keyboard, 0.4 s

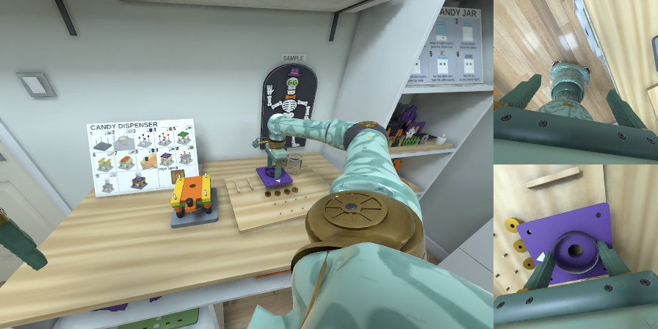R 118 412 611, -1 100 1, -27 -1 96, 71. L -280 194 54, 0 100 0, 51 0 86, 110. Base. Head -60 32. Camera 479, 0 53 85, 100 0 0

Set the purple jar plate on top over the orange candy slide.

R> a60 r48 s27 e1 x9
